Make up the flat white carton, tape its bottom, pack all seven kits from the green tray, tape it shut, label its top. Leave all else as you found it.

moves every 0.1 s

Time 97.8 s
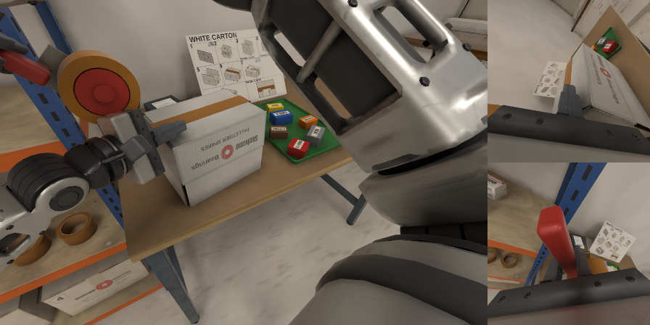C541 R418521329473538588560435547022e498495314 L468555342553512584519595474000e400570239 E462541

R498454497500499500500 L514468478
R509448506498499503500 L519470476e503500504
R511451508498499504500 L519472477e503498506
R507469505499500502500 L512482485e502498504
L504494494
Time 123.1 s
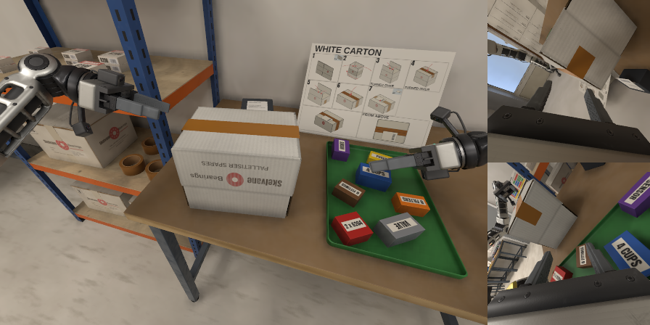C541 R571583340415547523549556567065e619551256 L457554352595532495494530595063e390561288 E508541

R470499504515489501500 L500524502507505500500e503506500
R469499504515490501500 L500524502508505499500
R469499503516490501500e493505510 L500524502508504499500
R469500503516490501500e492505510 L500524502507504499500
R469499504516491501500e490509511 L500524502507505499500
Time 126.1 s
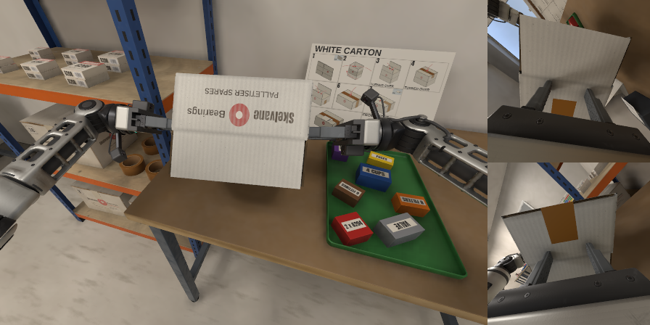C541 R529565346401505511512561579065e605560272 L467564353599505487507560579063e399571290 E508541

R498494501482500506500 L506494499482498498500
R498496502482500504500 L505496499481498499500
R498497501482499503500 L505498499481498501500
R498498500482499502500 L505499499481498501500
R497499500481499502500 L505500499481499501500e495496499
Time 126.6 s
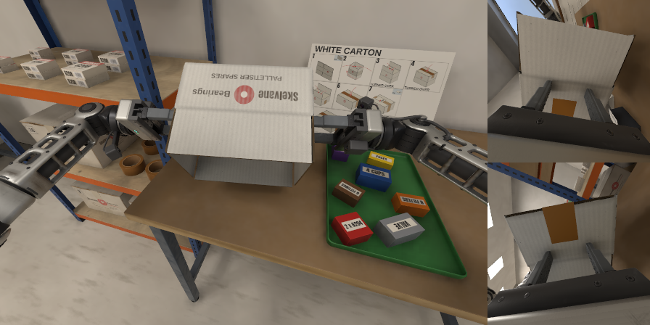C541 R530563347401500510506584554065e605559272 L468562353600500490505584555063e397571288 E508541

R497499500481498502500 L504501499481499502500
R498499500481498502500 L505500499481499502500
R498499500481498502500 L505500499481499502500e502504498
R498499500481498502500 L505500499481499502500
R497499500482499502500 L505501499481499501500
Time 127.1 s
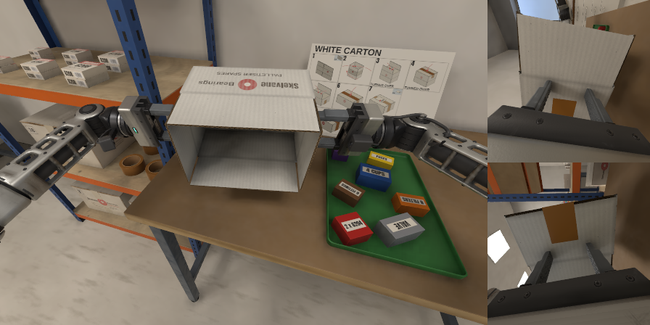C541 R531563348400500509502598521065e605557274 L469562352600500492502598522063e396570287 E508541

R497499499482499502500 L504501498481499501500
R497499499481498502500 L504500498481499501500
R498499500481498502500 L505500499481499502500e501504499
R498499500481498502500 L505501499481500501500
R498499499481499502500 L505501498481500501500
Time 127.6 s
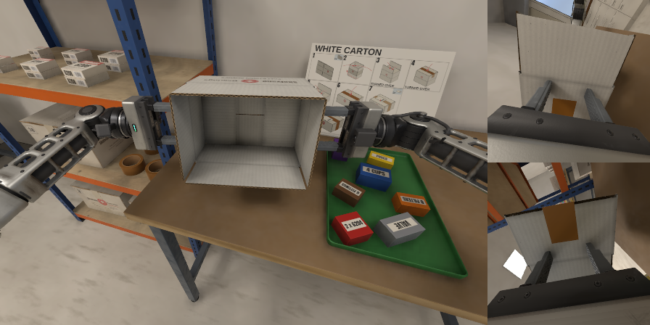C541 R532563348400501507499598483065e605555275 L470562352600500493499599483063e395571286 E508541

R497499499481499502500 L504500498482499501500
R497499499481498502500e499493504 L504500498482499501500e500502498
R497499500481498502500 L504501498481499501500e501503498
R497499500481499502500 L505501498481499501500
R497499499482499501500 L504501498481499502500
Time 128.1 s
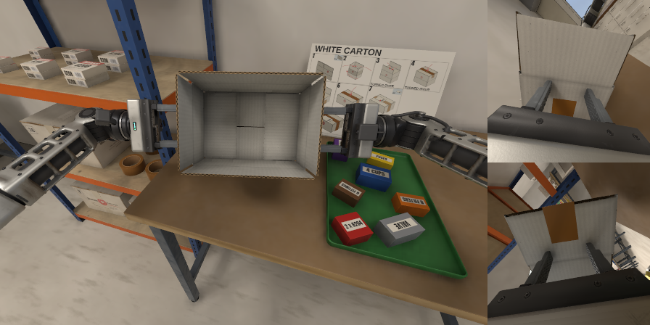C541 R532563348400501506498586450065e605552276 L471563351600500495498587450063e394571285 E508541

R497500499482499500500 L504502498482499502500
R497502499482500500500 L504504498482499503500
R498504499481500499500 L505506498482499504500
R498505499481500497500 L505506498482499505500
R497507499482500495500 L504507497482499506500
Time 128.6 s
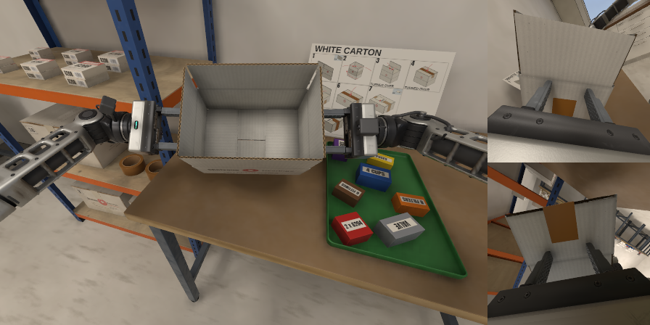C541 R533565348400505506498564423065e606550276 L471565351600504498496565424063e392568284 E508541

R497508499483500495500 L504508497483498507500
R497509498483500494500 L504510497483498508500
R497510498482500493500 L504511497483499508500
R497511498483500492500 L504511497483499508500
R497513498484500491500 L504513497484499508500
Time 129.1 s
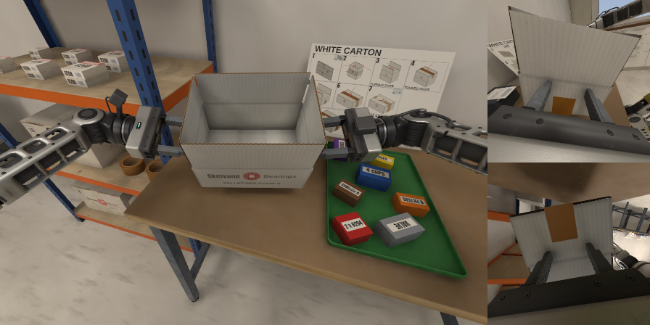C541 R534570348401516506501539408065e606546277 L471570350599515499493540408063e389564284 E508541

R497514498484501490500 L505514496485498507500
R496516498485502488500 L505516497486498507500
R496518497487502487500 L504518497487498506500
R496519498488502487500 L504519497488498505500
R496519498489501489500 L504519497489499504500
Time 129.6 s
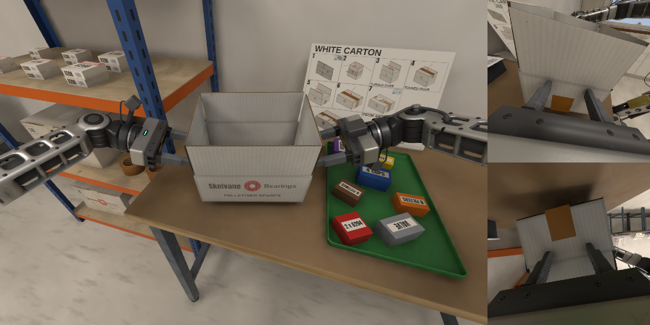C541 R535579348407536505500513401065e605540278 L472579349596527500496513401063e388563284 E508541

R496518498491501491500 L504519498491499503500
R496517498494501495500 L504517499494499502500e502501502
R497515498496500498500 L503515499496500501500
R502509499 L497508500
R508501499 L491502499
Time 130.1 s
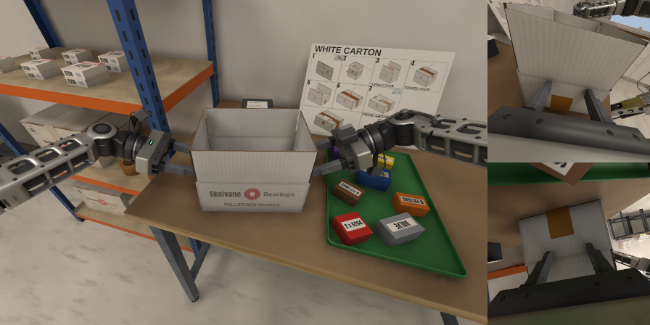C541 R536587347412547502498500400065e603540280 L471588348595531498498500400063e389564284 E508541

R517495500 L483494501
R522490500 L478490500
R516493500 L485493500
L494498500
hold
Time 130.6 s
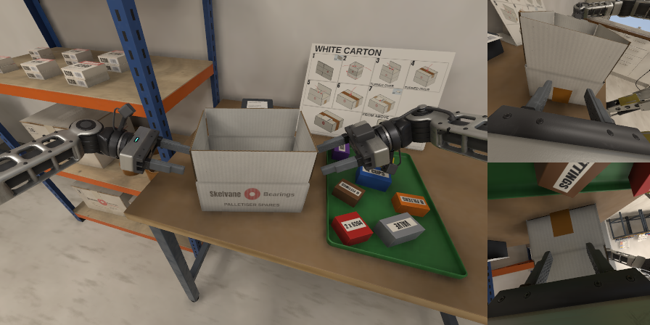C541 R543585347412547502498500400065e605539278 L464585348595531498498501400063e387562282 E508541

L500500501
R500497499 L501496500
R501480496 L500480498
R502462493e510477491 L499462495e496493500
R503453491 L500453493e490480497
